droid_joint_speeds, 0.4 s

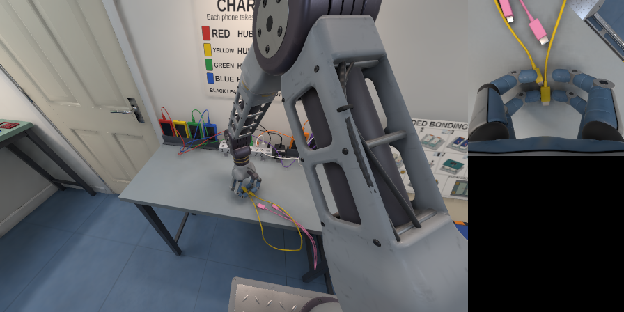R joints -29 42 110 -5 47 -98, 667 205 857, -25 -21 -95, -66 75 0, 20, tips 19 -20 130, 18 17 129, -18 17 129, -18 -17 129. Torso joints 438. Base. Head 9 42. Camera 282 203 1415, 73 11 -67, 15 -99 0

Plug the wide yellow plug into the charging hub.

[0.00, 0.02, 0.00, 0.00, -0.01, 0.00, 0.83, 0.000, -0.010, 0.007, 0.000, 0.024, 0.012, 0.000, 0.027, 0.012, 0.000, -0.024, 0.012, 0.000, 0.000, 0.000, 0.000, 0.00, 0.00]
